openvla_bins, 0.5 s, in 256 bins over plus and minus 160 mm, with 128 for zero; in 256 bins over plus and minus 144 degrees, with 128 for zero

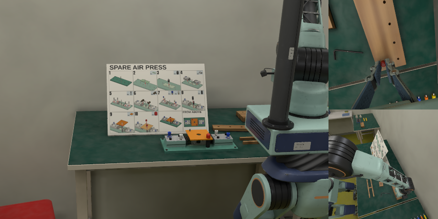R 524 -2 1883, -3 94 33, -15 -33 93, 15. Base. Camera 649, 3 -94 -33

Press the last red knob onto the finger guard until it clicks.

126 111 121 128 128 128 0 128 128 128
